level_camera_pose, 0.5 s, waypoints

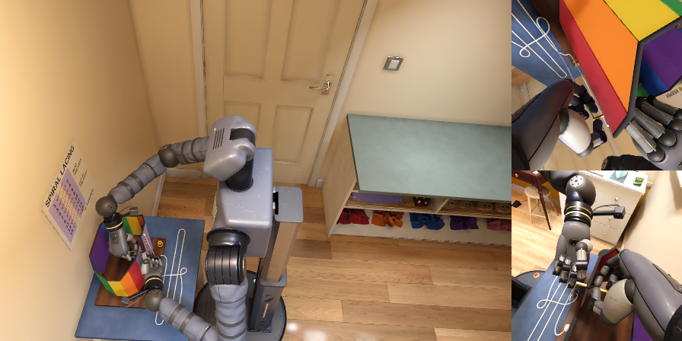R -352 1338 621, 40 91 10, -2 11 -99, 0, tips 18 37 106, 20 52 108, 7 45 66, -10 41 59, -22 40 53. L -326 1333 631, -31 -31 90, 5 -95 -31, 4, tips 17 -33 106, 18 -60 108, 7 -43 73, -10 -40 63, -21 -39 56. Base. Camera 1600, 6 79 61, 100 -7 0
R412834405540591510498511401000t500500500i500500500m500500500r500500500l500500500 L419833408469469590505405469004t500500500i500500500m500500500r500500500l500500500 B500500500

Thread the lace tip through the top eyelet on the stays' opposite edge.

R406834406543590508496510401000t500503499i500498499m500499501r500501501l501500501 L421832403469469590505405469006t500501500i500498500m500500501r500500503l500500503
